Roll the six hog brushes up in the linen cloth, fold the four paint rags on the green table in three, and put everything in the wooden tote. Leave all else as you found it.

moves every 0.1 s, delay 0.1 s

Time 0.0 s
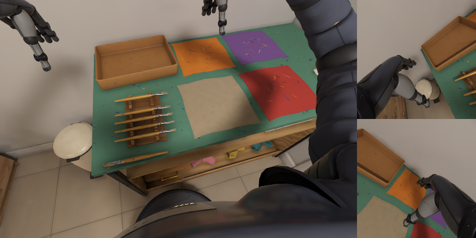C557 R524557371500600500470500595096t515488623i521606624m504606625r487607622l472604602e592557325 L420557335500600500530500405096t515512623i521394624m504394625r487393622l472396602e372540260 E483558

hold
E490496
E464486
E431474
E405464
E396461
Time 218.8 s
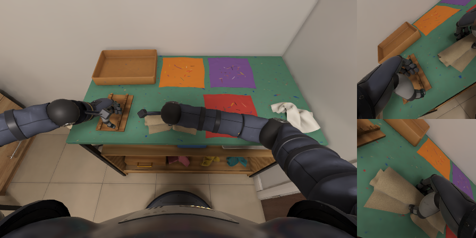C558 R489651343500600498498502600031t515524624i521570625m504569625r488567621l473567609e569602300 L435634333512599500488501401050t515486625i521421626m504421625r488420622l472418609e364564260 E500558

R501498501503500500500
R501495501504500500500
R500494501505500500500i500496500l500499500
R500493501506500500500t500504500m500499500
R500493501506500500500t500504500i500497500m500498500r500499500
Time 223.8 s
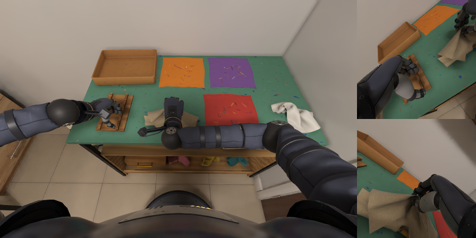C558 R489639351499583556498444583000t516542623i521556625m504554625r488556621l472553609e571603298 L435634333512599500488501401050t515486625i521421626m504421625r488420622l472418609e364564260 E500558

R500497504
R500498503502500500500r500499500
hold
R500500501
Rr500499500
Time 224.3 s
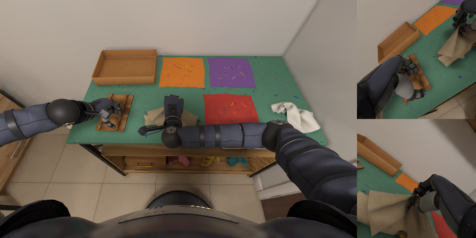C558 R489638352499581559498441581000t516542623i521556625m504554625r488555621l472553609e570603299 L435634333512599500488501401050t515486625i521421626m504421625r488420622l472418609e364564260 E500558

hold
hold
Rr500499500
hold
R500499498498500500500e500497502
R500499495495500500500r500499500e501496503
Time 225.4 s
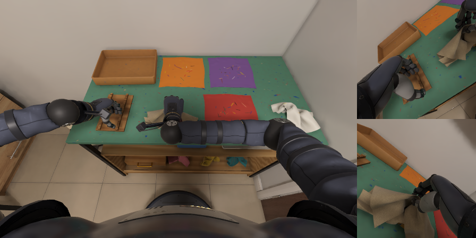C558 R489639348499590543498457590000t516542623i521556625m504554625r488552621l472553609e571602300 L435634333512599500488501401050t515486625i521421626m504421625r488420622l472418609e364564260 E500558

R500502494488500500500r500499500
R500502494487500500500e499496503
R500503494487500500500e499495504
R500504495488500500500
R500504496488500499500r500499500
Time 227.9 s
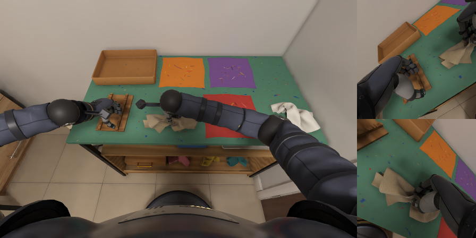C558 R489646340500598482498518598003t515539623i521557625m504558625r488555621l471557610e568600302 L435634333512599500488501401050t515486625i521421626m504421625r488420622l472418609e364564260 E500558

Ri500517499m500516500r500516500l501515499
R501501498i499512499m500514500l501508499
R501500498i500508499m500510499
R500500498
R500501498
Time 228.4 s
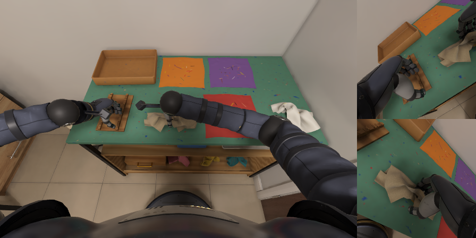C558 R489646338500598483498517598044t515519625i521579625m504578625r488574621l472577609e568601301 L435634333512599500488501401050t515486625i521421626m504421625r488420622l472418609e364564260 E500558

R500501497i500500501m500501501
Ri500498501m500499501
R500501498m500498501
R500501498i500497500m500497501
R500500498i500497500e502498502
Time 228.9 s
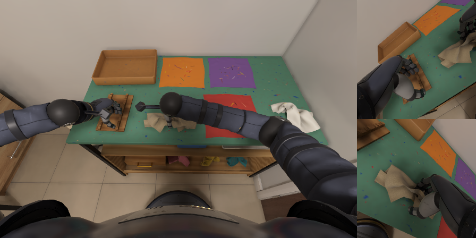C558 R489646337500598483498517598044t515519625i521578625m504578625r488575621l472577609e568601301 L435634333512599500488501401050t515486625i521421626m504421625r488420622l472418609e364564260 E500558

Ri500497500m500498500
Rm500498500
Ri500498500m500498500
hold
hold
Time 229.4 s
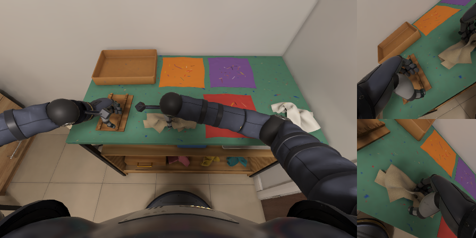C558 R489645337500598483498517598041t515519625i521575625m504575625r488575621l472577609e568600302 L435633333512599500488501401050t515486625i521421626m504421625r488420622l472418609e364564260 E500558

hold
hold
hold
hold
hold
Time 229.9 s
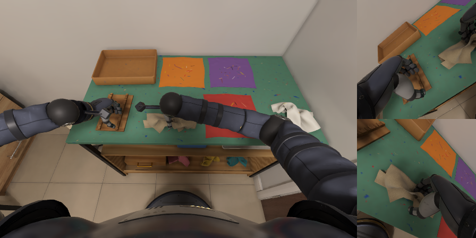C558 R489645337500598482498518598040t515519625i521574625m504574626r488575621l472577609e568600302 L435633333512599500488501401050t515486625i521421626m504421625r488420622l472418609e364564260 E500558

hold
hold
hold
hold
hold
hold
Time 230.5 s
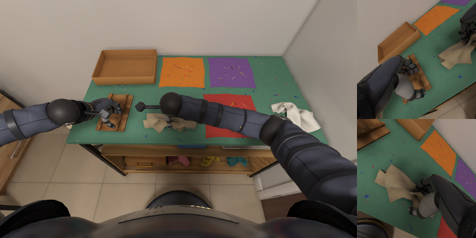C558 R489645337500598483498517598040t515519625i521574625m504574626r488575621l472577609e568600302 L435633333512599500488501401050t515486625i521421626m504421625r488420622l472418609e364564260 E500558

hold
hold
Ri501500500
hold
hold
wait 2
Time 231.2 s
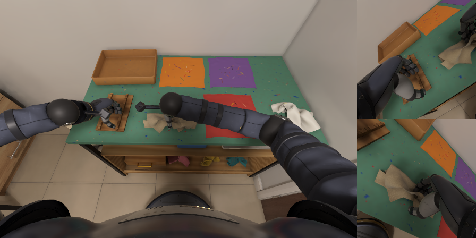C558 R489645337500598483498517598040t515519625i522574625m504574626r488575621l472577609e568600302 L435633333512599500488501401050t515486625i521421626m504421625r488420622l472418609e364564260 E500558

Ri499500500
hold
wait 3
Ri500501500
hold
hold
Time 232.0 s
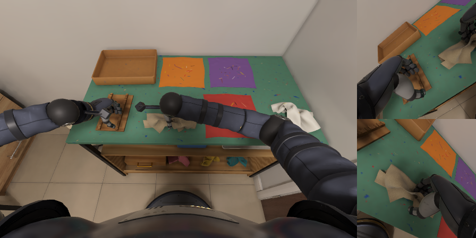C558 R489645337500598483498517598040t515519625i521574625m504574626r488575621l472577609e568600302 L435633333512599500488501401050t515486625i521421626m504421625r488420622l472418609e364564260 E500558

hold
hold
hold
Ri500499500
hold
hold
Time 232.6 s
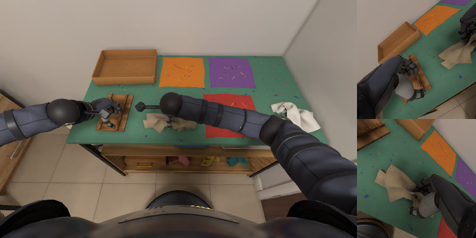C558 R489645337500598483498517598041t515519625i521575625m504574626r488575621l472577609e568600302 L435633333512599500488501401050t515486625i521421626m504421625r488420622l472418609e364564260 E500558

hold
hold
hold
R501493500502500500500
R502486501505500500500i501500500
R506481501507500501500
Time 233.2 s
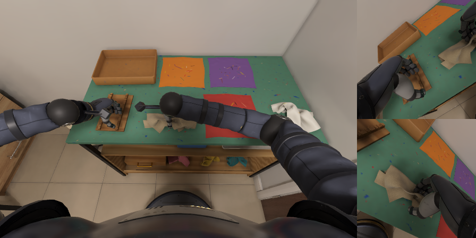C558 R489644337500599484498516599040t515519625i521574625m504574626r488575621l472577609e569600302 L435633333512599500488501401050t515486625i521421626m504421625r488420622l472418609e364564260 E500558

R512480499508500501500
R520483498508500502500i499500500
R526489496507500503500i499500500
R529494496504500504500e535496489
R530497497502499504500e535494487
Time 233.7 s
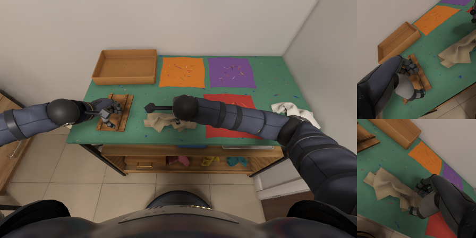C558 R499635336496600499498501600040t515519625i521574625m504574626r488574621l472577609e579598300 L435633333512599500488501401050t515486625i521421626m504421625r488420622l472418609e364564260 E500558

R528499497501498503500e534494485
R526500498501497503500e532494485
R523501498501496503500e529493486
R519500499500495503500
R516499499500495502500
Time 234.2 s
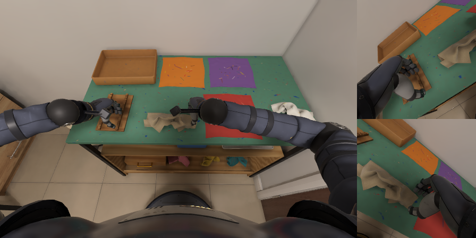C558 R513635335490599501493499600040t515519625i521574625m504574626r488575621l472577609e597595292 L435633333512599500488501401050t515486625i521421626m504421625r488420622l472418609e364564260 E500558

R513500499500496502500
R507500499
hold
hold
hold
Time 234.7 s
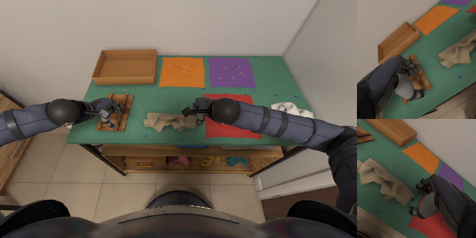C558 R517634335487599500488498599040t515519625i521574625m504574626r488575621l472577609e605592288 L435633333512599500488501401050t515486625i521421626m504421625r488420622l472418609e364564260 E500558

hold
R498500500502500501500t500492500i500508500m500508500r500509500l501505500 L507500500502500499500t500508500i500492500m500492500r500492500l500492499
R495499500504499502500t500484500i500517500m500516500r500515501l501513500 L515500500504500498500t500516500i500483500m500483500r500483500l501488498
R493499499506498503500t500476500i500523500m500522500r500520501l500519497 L521500500506500497500t500519500i500481500m500481500r500483500l501486496
R492499499507498504500i500515500m500518500r500518500 L524500500507500496500r500487499e504508508
R491499500507499504500i500509499l499509496 L525501500507500496500l499494497
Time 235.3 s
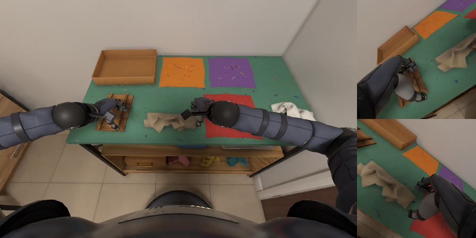C558 R515634335485599505486493599070t515505625i521590626m504589626r488589623l473590609e605594287 L440633333515599505488507401079t515500625i521406626m504406626r488406622l473407608e365566262 E500558

R490500500507499505500i500503500 L526501501507501496500
R489500500507498505500 L527501501508501495500
R489500500508498504500i500501500 L528501501508500495500l500499500
R489501500508499504500 L527501501507500496500
R489502500507499504500 L527502502507501497500
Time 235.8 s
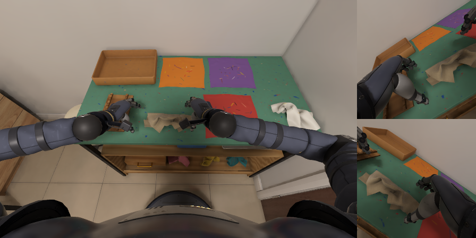C558 R509634336476595518485478596090t515494625i521599626m504599626r488600622l473596607e604598284 L455634334523595519488522403090t515506625i521401626m504401625r488400621l472400605e370575267 E500558

R488503501507499504500 L527503502508501497500
R488504501508499504500 L526504502508501496500e514520509
R488505501507499503500 L526505503507501496500
R487506503506499503500 L525507503507501497500
R489510505505499503500e492508499 L520511505505501498500
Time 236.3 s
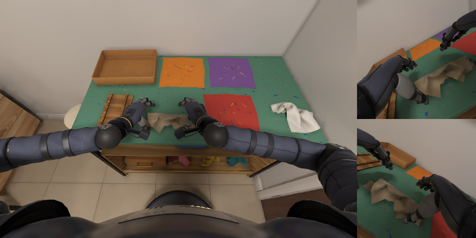C558 R502636337469590531485464592090t515494625i521599625m504599626r488600622l473596607e600604281 L470636336530590532488536408090t515506625i521401626m504401625r488400621l472400605e377587272 E500558

R492514505e493506500 L514513506
R495515505501500500500e493506498 L508514505501500500500
R497515504e495505497 L503515504501500500500
R498511503e497504498 L501512503
R499508502e498503499 L501508502
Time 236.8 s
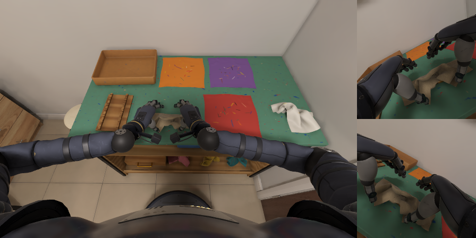C558 R498643339467588535485459590090t515494625i521599625m504599626r488600622l473596607e596608279 L477643339532588536488541410090t515506625i521401626m504401625r488400621l472400605e384595274 E500558

R500505501e500501499 L500505501
Re500500499
hold
hold
R501500502 L500500501
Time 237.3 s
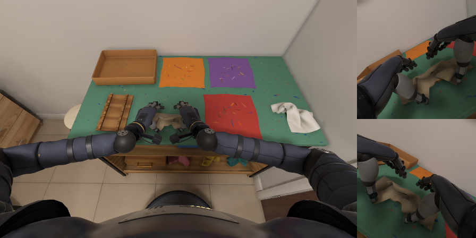C558 R498645340467588535485459590090t515494625i521599625m504599626r488600622l473596606e596608279 L477645339532588536488541410090t515506625i521401626m504401625r488400621l472400605e384596274 E500558

R501500503 L500500503
R501501504 L500501504
R500502505 L500502504
R500503505 L500503504
R501503504 L500503503
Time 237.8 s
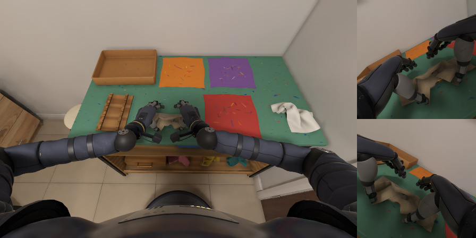C558 R498646341467588535485459590090t515494625i521599625m504599626r488600622l473596606e595608280 L477646341532588536488541410090t515506625i521401626m504401625r488400621l472400605e385596274 E500558

R501503502 L500503502
R500504501 L500504501
R500504500 L500504500
hold
R500502499 L500502499
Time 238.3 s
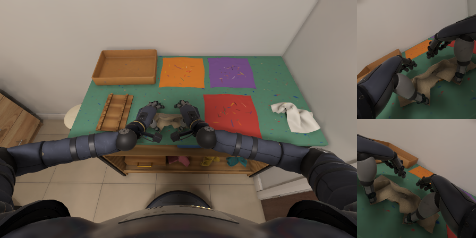C558 R498648343467588535485459590090t515494625i521599625m504599626r488600622l473596606e595609279 L477648342532588536488541410090t515506625i521401626m504401625r488400621l472400605e385597275 E500558

hold
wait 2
R501501499 L499502499
R503501498500501500500 L497502498t500501499
R505501497t499499499 L496501498500499501500t500501499
R507501496500501499500 L495501497
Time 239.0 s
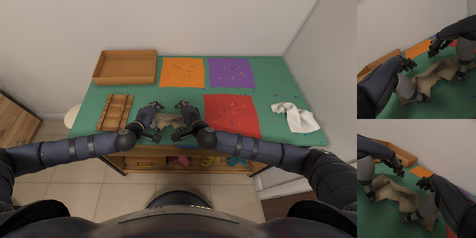C558 R499648342467588534485459590089t516496625i521599625m504599626r488600622l473596606e596609279 L477648341532588536488541410088t516504625i521401626m504401625r488400621l472400605e385597274 E500558

R508501496500501498500 L494501497500499501500t498503499
R508500496501502498500t497497499 L493501498500498502500
R507500497t497496499e505498499 L493501498t497504499
R507501498500501499500 L494501498500499501500
R508501498499501498500 L494501499500499502500t496504499
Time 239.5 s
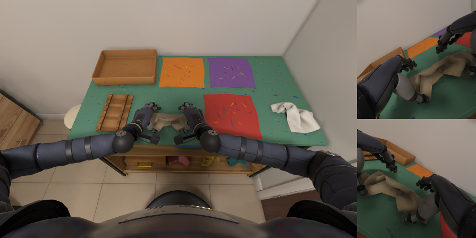C558 R503648340470589536487459590089t516496624i521599625m504599626r488600622l473596606e598608277 L473648340529589536490540409088t517504624i521401626m504401625r488400621l472400605e383596273 E500558

R508501497500501498500t497496499 L493501499500499502500
R508501498500501499500 L493501499500499502500t495504499
R508501498500501499500t496496499 L494501499500499502500t495504499e497496500
R507501499500501498500 L494501499500499501500t495504499e498496501
R506501499 L495501500500499501500t495504499
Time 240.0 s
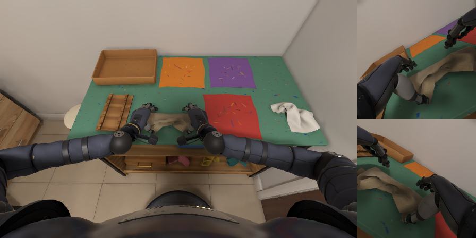C558 R507648339473589536488460591090t516494624i521599625m504599626r488600622l473596606e601607276 L470648340525590536491540409090t516505624i521401626m504401625r488400621l472400605e382595272 E500558

R505501499500501499500 L496501500
R503501500 L496501500500500501500t495503499
R502501500 Lt495502499
hold
Rt496499500
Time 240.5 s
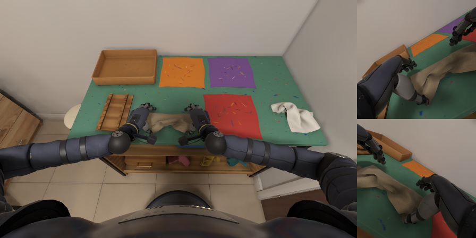C558 R510648339475590536489461591091t515493624i521599625m504599626r488600622l472596606e602606275 L468648339524590536492539408091t515507624i521401626m504401625r488400621l472400605e381593272 E500558

Lt495501500
hold
R501501500 L498502500501500501500
R503501500501500499500t496499499 L497502500501499501500t496501499
R504501499501501499500 L496502499500499501500t496500499
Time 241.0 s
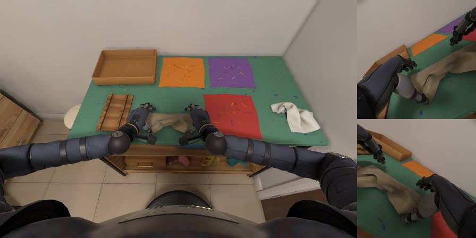C558 R510648339475590536489461591090t515494625i521599625m504599626r488600622l472597606e602606275 L468648339524590537492539408091t515506625i521401626m504401625r488400621l472400605e381593272 E500558

R505501498500501499500 L496502499
R506501499500501499500 L495501500500500501500
R506501499500501498500 L494501500500499502500
R506501499 L494501500
R506501498500500499500 L495501500501499501500t496502499
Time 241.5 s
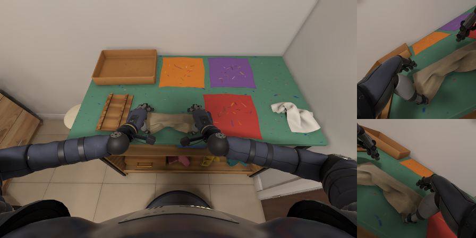C558 R512648338477590536490461592090t514495624i521599625m504599626r488600622l472597606e603606274 L466648339522591536493539408090t514505624i521401626m504401625r488400621l472400605e380593271 E500558

R506501498500501499500t497498499 L495501500501499501500
R506501499 L495501499500499502500t497502499
R505501499501501499500 L495501500
R505501499 L496501500
R505501499500500498500 L496501500500500501500
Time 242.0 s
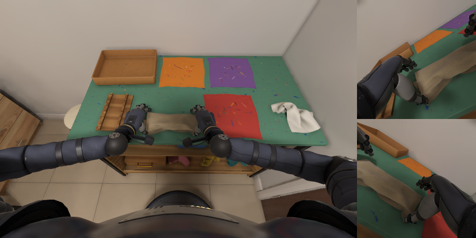C558 R515648337479591537491461592089t515495624i521599625m504599626r488600622l472597606e605605273 L464648338519591537494538408090t514505624i521401626m504401625r488400621l472400605e380592270 E500558

R504501500t498497499 L496501500t497502500
R503501500 L497501500501499501500
R503501500500501500500 L497501500t497503500
Rt497497500
Lt497503499
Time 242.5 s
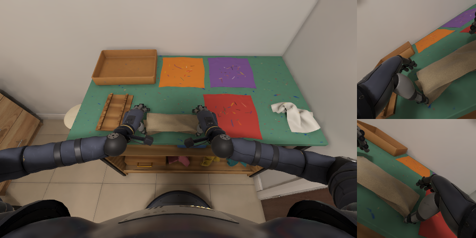C558 R518648337481591536492462592089t515495624i521599625m504599626r488600622l472597606e606605272 L462648338518591537495539408090t515505625i521401626m504401625r488400621l472400605e379592270 E500558

hold
hold
R500502501499500499500 L500502502499500501500
R500502504498501499500 L500502504497499501500
R500502506496502499500t497496498e496497509 L499503506496498501500
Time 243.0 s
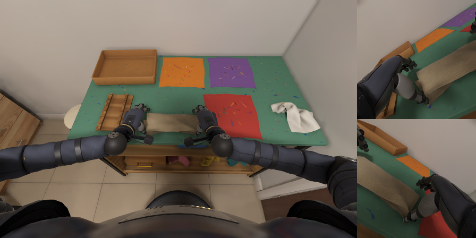C558 R518648337482592536492462592089t515495625i521599625m504599626r488600622l472597606e606605272 L462648339517591537495538408090t515506625i521401626m504401625r488400621l472400605e379592270 E500558

R500503507496502498500 L499503507496498502500
R500503508496502498500 L500503507495498502500
R500503508495502498500 L500503508495498502500t497498500
R500503508495503498500t498503500 L499503507495498501500t497496500
R500502507495502499500t498505501 L500502507495498501500t498495501
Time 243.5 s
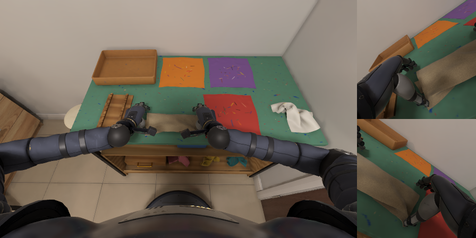C558 R518650340486595527495472596096t514488623i521599625m504599626r488600622l472597606e603604277 L462650342513595527498528404094t514510623i521401626m504401625r488400621l472400605e381592274 E500558

R500502506495502499500t499506501 L500502506495497502500t499495501
R500502505495502498500t500505501 L501502505495498502500t500496501
R500502504495502498500t501505501 L500502505495498501500t501496501
R499502504495502499500t501504501 L500503504495498501500
R499503504495502498500t501502501l500502499 L500502504495498502500
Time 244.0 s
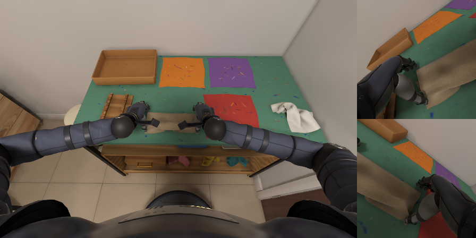C558 R518651342490598518499482598090t513494624i521599625m504599626r488600622l472597606e600604281 L461651344510598518502517402090t513506624i521401626m504401625r488400621l472400605e384591279 E500558

R500503503495502498500t502501501 L500502504495498502500t502497501e505497510
R500502503494502499500 L501503504495498501500e506497510
R500503503494502499500 L501503504495498501500t502499500
R499503503495502499500t502501501 L500503502494499501500t502500500
R499502502495501499500 L500502502495499501500
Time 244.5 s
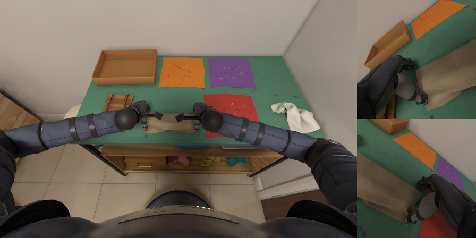C558 R518652344493600507502493600090t514494624i521599625m504599626r488600622l472598606e597603285 L461652345507599507505507400089t513505624i521401626m504401625r488400621l472400605e387590283 E500558

R499502502496501499500 L501502502496499501500t502500500
R500503502497501499500t502501500 L501502502496499501500
R500502501497501499500 L500502501497499500500
R500502501t503502500 L500501501498500500500
R500502501499500500500
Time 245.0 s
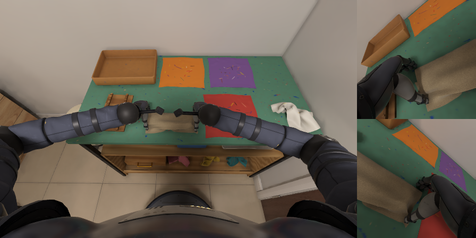C558 R518653344495600500504500600089t515495625i521599625m504599626r488600622l472598606e595603287 L462653346506600500507500400089t515505624i521401626m504401625r488400621l472400605e389590286 E500558

Rt501500500 L500502500t500501500
Rt499499500
Rm500501500
Rt499504500i500495500m500496500r500497500l500496502 L500502500499500500500t499495500i500503499m500505500r500505500l500502501
Rt499511500i500487500m500488500r500489500l500489504 Lt500487500i500511500m500513500r500513500l500509504
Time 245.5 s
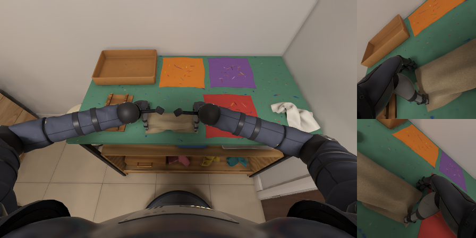C558 R518653345495600500504500600090t516494625i521599625m504599625r488600622l472598606e594603287 L462653346505600500507500400090t515506624i521401626m504401625r488400621l472400605e389590286 E500558

R500501500t499511500r500489500l500489503 L500501500i500511500r500513500
Rt499510500i500488500m500488500r500489500l500489502 Lt500489500i500512500m500513501r500513500l501510503
R499501498t500510500i500488500m500488500r500489500l500488500 Lt500488500i500511500m500512501r500513500l501511501
Rt500510500i500488500m500488500r500489500l500488500 Lt499488500i500511500m500512500r500512500l500512500
Rt500509500i500488500m500488500r500488500l500490500 L500502498t500489500i500512500m500512500r500512500l500511500
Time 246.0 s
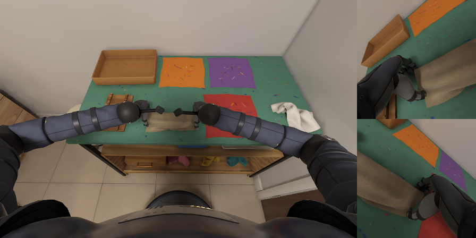C558 R518653344495600500504501600058t515509625i521580625m504586625r488583622l473580609e594603287 L462653346505600500507499400057t515488625i521418626m504414626r488420621l473416609e389590286 E500558

Rt500509500i500495500m500488500r500489500l500496500 Lt500491500i500511500m500512500r500505500l500510500
Rt500509500i500495500m500489500r500495500l500497500 Lt500492500i500506500m500511500r500504500l500505500
Rt500509500m500495500r500495500 Lt500497500i500504500m500505500r500502500l500504500
Rt500505499m500495500 L501502499t500497500m500506500
R500501500t500503499m500499500l500499500 Lt500497499i500504499m500501499r500506500l500506500
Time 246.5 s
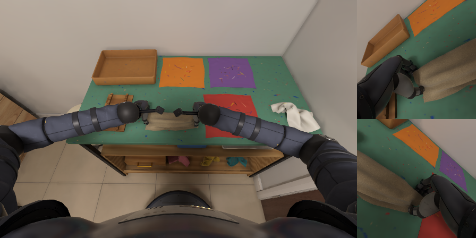C558 R518653344495600499504501600037t515519625i521571625m504572625r488571622l472572609e594603287 L462653346505600500507499400035t515478625i521429626m504427626r488429621l473427609e389590286 E500558

Rt501506499i500497500m500497500r500494500l500495500 Lt501493498i500506499m500503499
Rt501508498i500495499m500498499 Lt501493498r500505500l500505500
R499501499t501508499 L501501498
Ri500496499m500497499l500498500
Rr500499500 Lt500498500i500503499m500501500r500501500
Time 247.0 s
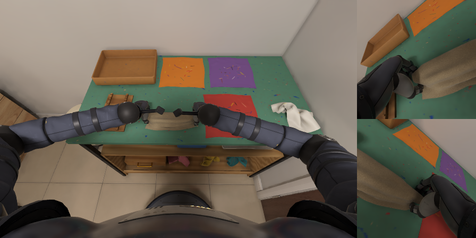C558 R518653344495600499504501600027t515527623i521567625m504569625r488565622l472567609e594603287 L462653346505600499507499400025t515472623i521433625m504430625r488435621l472434609e389590286 E500558

Rt500503500l500498500 Lm500501500
Rt500502500r500498500 Ll500501500
R500500500t500501500i500498500m500499501l500498500 Li500502500r500501500
Rt500499500 Lt500501500
Rr500499500 Lt500502501i500500501
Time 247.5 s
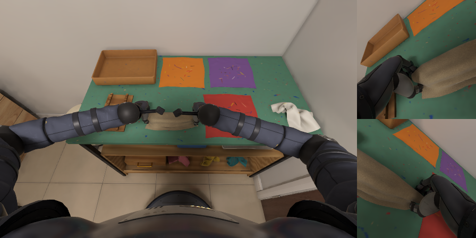C558 R517653344495600499504501600024t515528624i521567625m504567624r488563622l472565609e594603287 L462653345505600499507499400023t515471623i521435624m504430625r488436621l472435609e389590286 E500558

Rr500499500l500499500 Ll500501500
Lt500502501r500501500
Ll500501500
Rt500502500i500498500m500499500 Lt500498500i500502500m500502501r500502500l500501500
Rt500504500i500497500 Lt500496499i500503499m500502500
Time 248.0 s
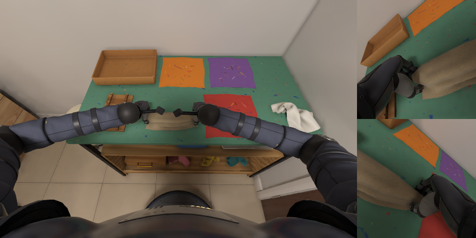C558 R518653344495600499504501600025t515527624i521566625m504567625r488562622l472563609e594603287 L462653345505600499507499400025t515473624i521435625m504431625r488438621l472436609e389590286 E500558

Rr500499500 L501501500m500502500l500501500
Rt500504499i500496499m500498499l500499500 Lt501496499i500503499m500503499r500501500l500501500
Rt501504499i500495499m500497499r500498500l500498500 Lm500502500
Rt501504499 L501501500i500502500
R499501500m500499500 L502500500
